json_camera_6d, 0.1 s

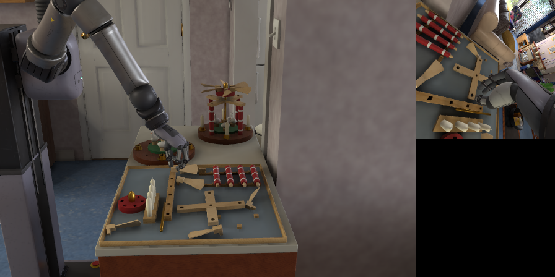R -88 70 1150, -8 92 39, 91 22 -34, 11, tips 12 28 105, 20 51 106, 5 51 105, -8 34 56. Base. Camera 598, -1 -94 -35
{"arm": {"position": [-0.088, 0.070, 1.150], "rotation": [0.403, -0.332, 0.853, 0.912, 0.224, -0.344], "gripper": 0.011, "thumb": [0.012, 0.028, 0.105], "index": [0.020, 0.051, 0.106], "middle": [0.005, 0.051, 0.105], "ring": [-0.008, 0.034, 0.056]}, "base": [0.000, 0.000, 0.000]}

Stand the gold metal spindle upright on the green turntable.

{"arm": {"position": [-0.097, 0.114, 1.100], "rotation": [0.182, -0.348, 0.920, 0.983, 0.097, -0.158], "gripper": 0.011, "thumb": [0.012, 0.027, 0.105], "index": [0.020, 0.051, 0.106], "middle": [0.005, 0.051, 0.105], "ring": [-0.008, 0.034, 0.056]}, "base": [0.000, 0.000, 0.000]}
